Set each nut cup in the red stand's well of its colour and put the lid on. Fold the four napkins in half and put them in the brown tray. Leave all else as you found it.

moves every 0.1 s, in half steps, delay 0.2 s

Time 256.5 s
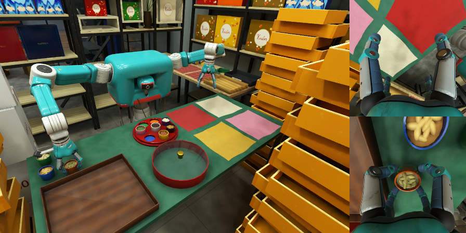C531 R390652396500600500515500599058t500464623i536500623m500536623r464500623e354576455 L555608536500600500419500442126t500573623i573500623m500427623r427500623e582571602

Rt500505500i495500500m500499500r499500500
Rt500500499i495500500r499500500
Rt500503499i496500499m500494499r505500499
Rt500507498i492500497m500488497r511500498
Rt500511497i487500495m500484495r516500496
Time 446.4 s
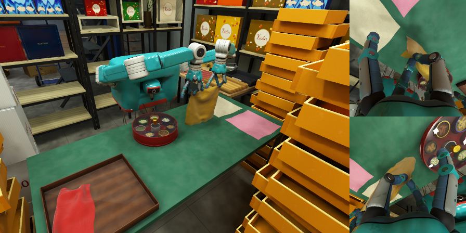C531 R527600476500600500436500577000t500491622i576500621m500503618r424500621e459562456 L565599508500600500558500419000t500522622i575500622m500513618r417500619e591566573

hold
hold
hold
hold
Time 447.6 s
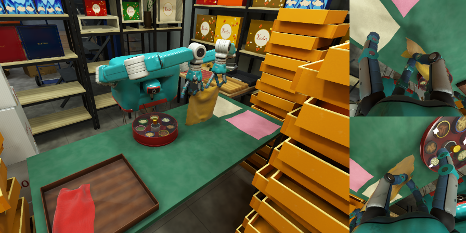C531 R527600476500600500436500577000t500491622i576500621m500503618r424500621e459562456 L565599508500600500558500419000t500522622i575500622m500513618r417500619e591566573

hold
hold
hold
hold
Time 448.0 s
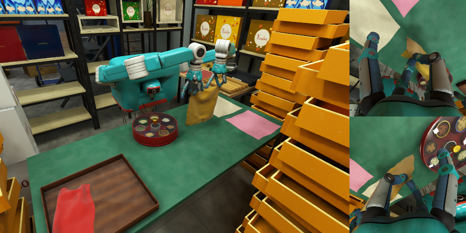C531 R527600476500600500436500577000t500491622i576500621m500503618r424500621e459562456 L565599508500600500558500419000t500522622i575500622m500513618r417500619e591566573

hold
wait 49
R501502498 L499502498
R505508494498500499500 L503508495
R507516489 L507516489498502501500
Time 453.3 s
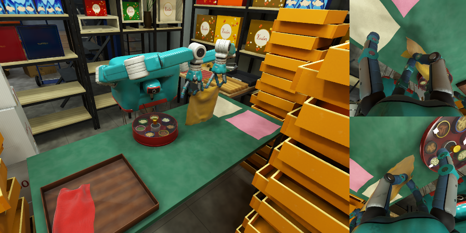C531 R527600476500600500436500577000t500491622i576500621m500503618r424500621e459562456 L565599508500600500558500419000t500522622i575500622m500513618r417500619e591566573

R508522485497500497500 L512522486
R511526482497500497500 L514526483498500499500
R513526481497500497500 L513528481
R513526481497500497500 L513528481498500499500
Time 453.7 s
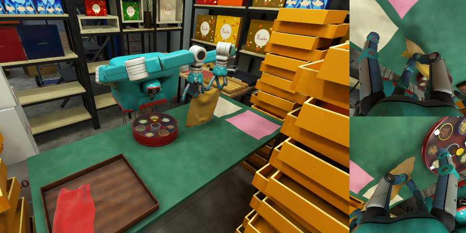C531 R528604474501600498436502577000t500491622i576500621m500503618r424500621e460563455 L566603506500600500557500418000t500522622i575500622m500513618r417500619e591568572

R513526481497500497500 L513526481
R513526479495500497500 L513526481498500499500
R513524481495500497500 L513526481498500499500
R513524481495500497500 L515526481497500497500
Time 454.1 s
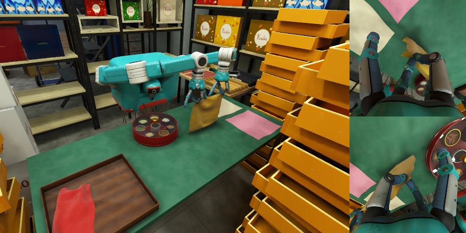C531 R531610469503600496436505577000t500491622i576500621m500503618r424500621e460567454 L569609502501600498558498418000t500522622i575500622m500513618r417500619e592571570

R515524479494500495500 L515524481497500497500
R515524479494500495500 L515524479
R515524481495500497500 L513524479498500499500
R515524481495500497500 L513526479498500499500
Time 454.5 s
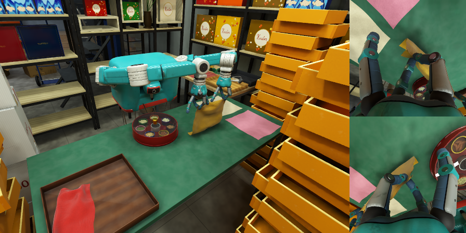C531 R535616464505600493436509576000t500491622i576500621m500503618r424500621e462570454 L573615497503600497558496419000t500522622i575500622m500513618r417500619e592574568

R515524479494500495500 L515526479495500497500
R515524479494500495500 L515524479
R515524479494500495500 L515524479
R515524481 L515524481498500499500
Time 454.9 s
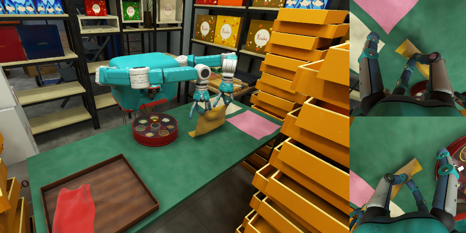C531 R538622460507599489436513576000t500491622i576500621m500503618r424500621e463573455 L576621492504600495558494419000t500522622i575500622m500513618r417500619e592577565

R515524479497500497500 L515524481497500497500
R515524479494500495500 L513524479497500497500
R515524479494500495500 L515526479
R515524481494500495500 L515526481496500499500
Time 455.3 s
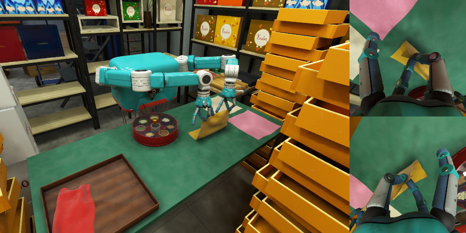C531 R542628455510599486437517576000t500491622i576500621m500503618r424500621e464577455 L580627487505600493558492419000t500522622i575500622m500513618r417500619e592580562

R515524481494500495500 L515524481
R513524479494500495500 L513522479497502497500
R513524479495498497500 L515524479
R515524479495500497500 L515526481497500497500
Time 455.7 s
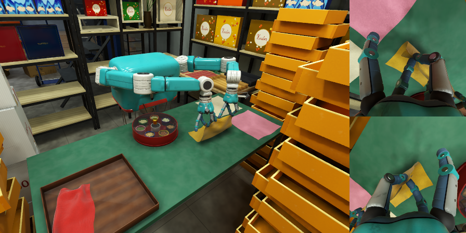C531 R545634450513598482437522575000t500491622i576500621m500503618r424500621e466580456 L583633483506599491558490419000t500522622i575500622m500513618r417500619e591584559

R515524481494500495500 L513528481
R514526483494500495500 L513526479496500499500
R513526481494500495500 L513526479496500499500
R516526483494500495500 L513526481497500497500
